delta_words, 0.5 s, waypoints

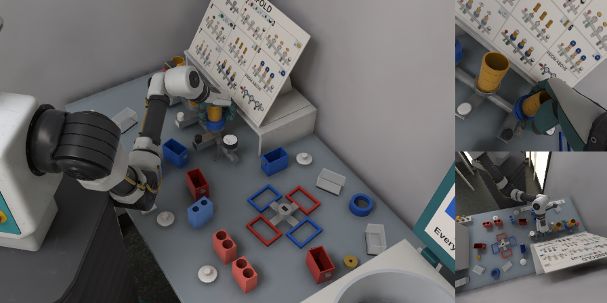R -35 1072 1104, -1 100 0, 82 1 57, 53, tips 15 13 124, 21 81 125, 4 80 126, -12 75 122, -28 76 109. Base. Camera 1186, 0 74 67, 100 0 0

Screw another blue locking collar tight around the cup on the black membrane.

R right 1 down 1 cw 65 close 15t501518498i499488498m501493499r500500500l500500500 B500500500
